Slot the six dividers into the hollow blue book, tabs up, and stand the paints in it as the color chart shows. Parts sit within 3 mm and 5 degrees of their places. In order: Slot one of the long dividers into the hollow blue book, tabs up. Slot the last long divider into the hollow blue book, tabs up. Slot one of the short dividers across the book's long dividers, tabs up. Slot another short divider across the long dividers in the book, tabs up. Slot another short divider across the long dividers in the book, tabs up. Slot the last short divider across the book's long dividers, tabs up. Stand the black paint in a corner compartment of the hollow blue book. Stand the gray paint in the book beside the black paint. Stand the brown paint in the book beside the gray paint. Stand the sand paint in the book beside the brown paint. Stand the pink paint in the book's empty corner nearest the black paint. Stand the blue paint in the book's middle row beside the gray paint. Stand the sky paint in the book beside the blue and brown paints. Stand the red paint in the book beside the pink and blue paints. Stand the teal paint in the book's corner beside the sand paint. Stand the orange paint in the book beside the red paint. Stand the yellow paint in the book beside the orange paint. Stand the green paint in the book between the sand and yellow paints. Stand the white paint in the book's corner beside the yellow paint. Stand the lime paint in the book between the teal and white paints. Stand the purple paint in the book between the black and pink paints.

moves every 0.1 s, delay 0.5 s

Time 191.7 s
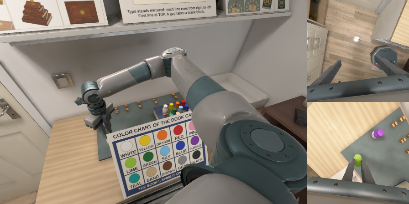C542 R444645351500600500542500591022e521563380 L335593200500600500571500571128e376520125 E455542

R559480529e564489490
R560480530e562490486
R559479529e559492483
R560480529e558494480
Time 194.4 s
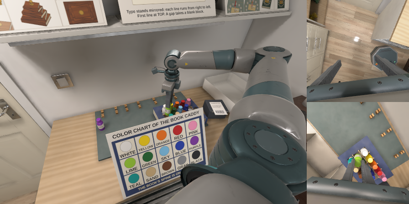C542 R520633390500600500542500591022e600556362 L335593200500600500571500571128e375520125 E455542

R500511499
R500519499
R501525500
R501527500
R501526500
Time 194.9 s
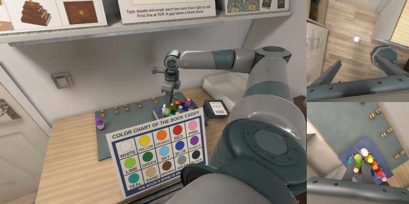C542 R520634390500600500542500591022e600556362 L335593200500600500571500571128e375520125 E455542

R501520499
R501513499500500501517
R501506499
hold
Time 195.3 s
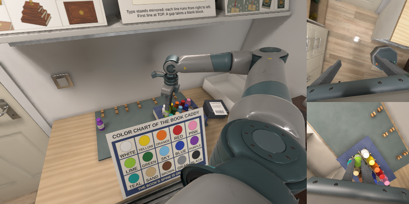C542 R520640390500600500542500591022e599557363 L335593200500600500571500571128e375520125 E455542

hold
R501498499
R501489499
R499478499
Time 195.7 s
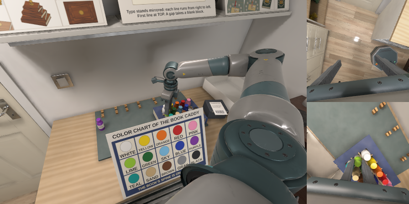C542 R520647390500600500542500591039e598558363 L335593200500600500571500571128e375520125 E455542

R494466499
R486460497e492491506
R469468495e477492516
R452481493e459494525
R439495492e446497530
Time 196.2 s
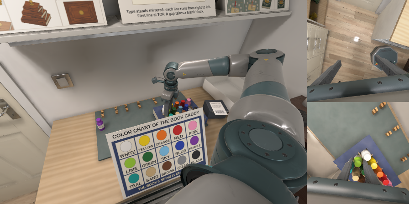C542 R520647390500600500542501591039e598558363 L335593200500600500571500571128e375520125 E455542

R434501491
R433503491
R434504490
R434504490
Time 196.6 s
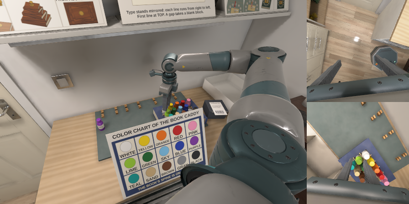C542 R515636390499600500542500591039e596556364 L334593200500600500571500571128e374520125 E455542

R434504490
R433504490e432500513
R433504491
R433504491
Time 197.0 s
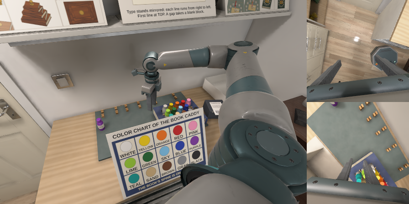C542 R494635387500600499542501591039e577555374 L335593200500600500571500571128e375520125 E455542

R434503491
R434504490
R434503491
R435504491
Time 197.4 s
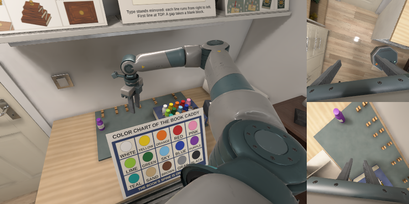C542 R471636384500600499542501591039e555556380 L335593200500600500571500571128e375520125 E455542

R438504492
R451508493
R466511495
R483509498
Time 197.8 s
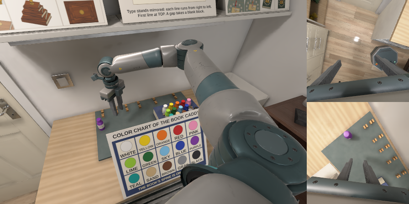C542 R448638381500600499542501591039e532557381 L335593200500600500571500571128e375520125 E455542

hold
hold
hold
hold
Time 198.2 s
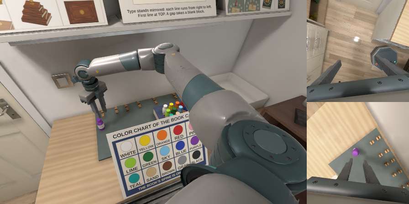C542 R426639378500600499542501591039e511559378 L335593200500600500571500571128e376520124 E455542

hold
hold
hold
R503499500
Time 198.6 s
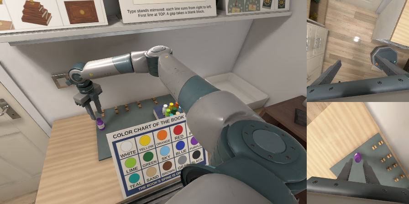C542 R422642378500600500542500591039e506561376 L335593200500600500571500571128e376520124 E455542

hold
hold
hold
R501507500
